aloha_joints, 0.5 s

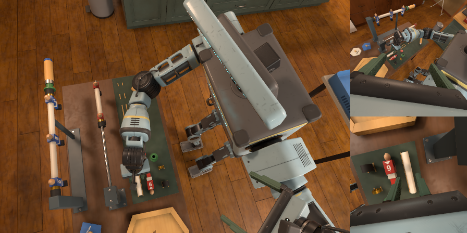R joints 85 -1 -76 74 -118 81 -16, 488 119 69, 7 25 -96, 100 -7 5, 36. L joints 55 101 26 120 -32 84 -2, 253 292 557, 37 -65 -66, -83 -55 8, 110. Torso joints 457. Base. Camera 445 239 1075, -19 -32 -93, -95 31 9
[0.962, 1.764, 0.462, 2.093, -0.550, 1.470, -0.029, 1.00, 1.477, -0.024, -1.325, 1.293, -2.053, 1.408, -0.276, 0.32, 0.457, 0.000, 0.000, 0.000]

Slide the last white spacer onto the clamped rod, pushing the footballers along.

[0.962, 1.763, 0.462, 2.093, -0.550, 1.471, -0.029, 1.00, 1.454, -0.043, -1.341, 1.245, -2.070, 1.368, -0.297, 0.32, 0.457, 0.000, 0.000, 0.000]
